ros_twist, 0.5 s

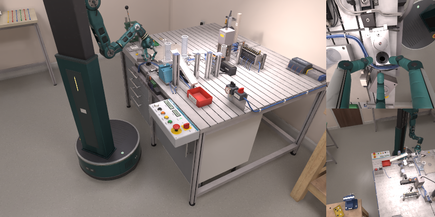R 384 -213 74, 4 -3 -100, -28 96 -4, 45, tips 0 -30 152, 27 16 152, -27 16 152. Base. Camera -1108 -1016 887, 72 33 -61, 41 -91 -1

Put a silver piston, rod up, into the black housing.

twist: {linear: {x: 0.003, y: -0.112, z: 0.140}, angular: {x: -0.47, y: -0.43, z: 0.13}}
gripper: {position: 0.017}
thumb: {thumb_x: 0.000, thumb_y: 0.017, thumb_z: 0.000}
index: {index_x: -0.014, index_y: -0.008, index_z: 0.001}
middle: {middle_x: 0.015, middle_y: -0.009, middle_z: 0.001}
cmd_vel: {linear: {x: 0.000, y: 0.000}, angular: {z: 0.000}}
